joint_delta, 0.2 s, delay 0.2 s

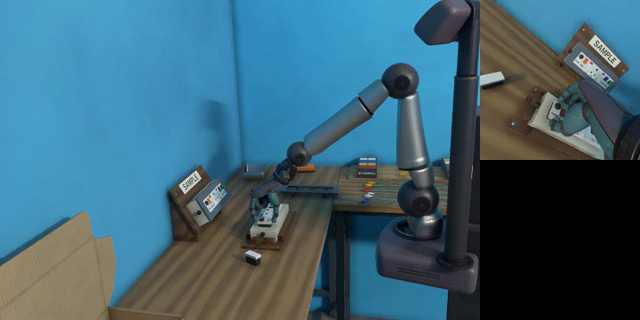R joints -20 10 -1 116 -8 17 12, 493 154 875, 0 1 -100, 97 24 0, 28, tips 16 18 125, 16 76 126, 7 45 63, -11 43 56, -22 42 51. Torso joints 528. Base. Camera -152 1365 1465, 49 -83 -28, -87 -49 -7

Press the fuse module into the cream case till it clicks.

R511507510447518547476507t500494500i500505500m500499506r501497505l500498505 B500500500
